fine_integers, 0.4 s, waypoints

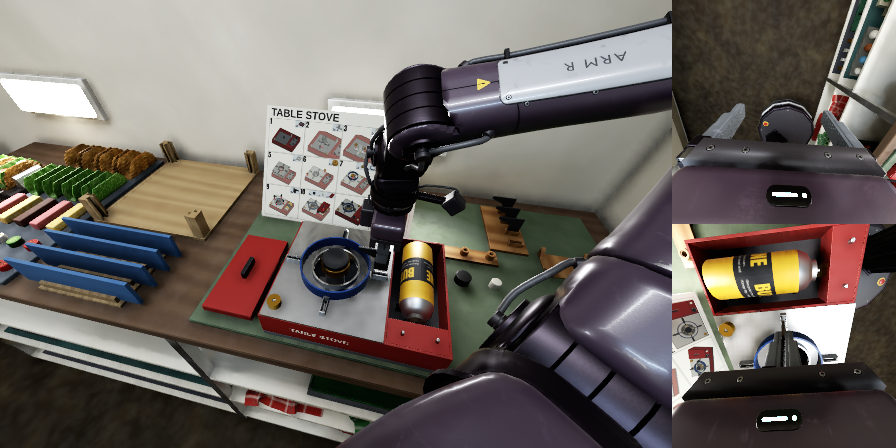R 335 -310 154, 0 0 -100, -65 76 0, 3. L 354 448 163, 0 0 -100, 71 -71 0, 110. Base. Head -36 43. Camera 120 -48 538, 59 -43 -68, -59 -81 0
33530,-31002,15380,10871,-29469,-80,282,35365,44795,16273,-28992,-12038,54,11000,0,0,0,-6267,7506

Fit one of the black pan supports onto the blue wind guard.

33482,-31074,14787,10877,-29464,-93,1,35392,44748,16283,-28985,-12037,56,11000,14,77,1,-6266,7512
